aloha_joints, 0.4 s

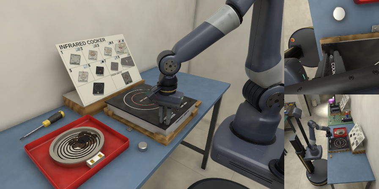R joints -41 22 106 0 52 120, 325 237 78, -1 0 -100, 98 19 -1, 15. Torso joints 461. Base. Camera 41 719 466, 57 -69 -45, -77 -63 0
[-0.724, 0.386, 1.849, 0.008, 0.911, 2.095, 0.13, 0.461, 0.000, 0.000, 0.000]

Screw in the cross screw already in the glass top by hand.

[-0.723, 0.387, 1.848, 0.006, 0.913, 1.129, 0.13, 0.461, 0.000, 0.000, 0.000]
